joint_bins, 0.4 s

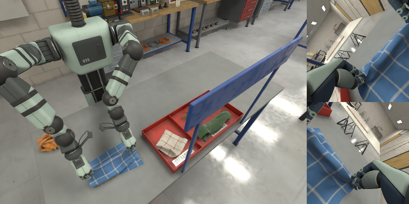R joints 114 22 12 100 8 21 -22, 556 -247 66, 1 0 -100, 100 1 1, 0, tips 12 34 106, 18 42 106, 4 42 106, -11 38 102. L joints 99 -13 47 74 49 18 2, 551 -53 64, 1 0 -100, -100 -1 -1, 0, tips 13 -32 105, 19 -42 105, 2 -40 105, -10 -38 102. Torso joints 835. Base. Camera 922 -155 770, -58 39 -72, 57 82 -1

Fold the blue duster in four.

148 129 126 142 136 121 131 0 128 128 128 128 128 128 128 128 128 128 128 128 144 132 137 141 137 120 132 0 128 128 128 128 128 128 128 128 128 128 128 128 128 128 128 128
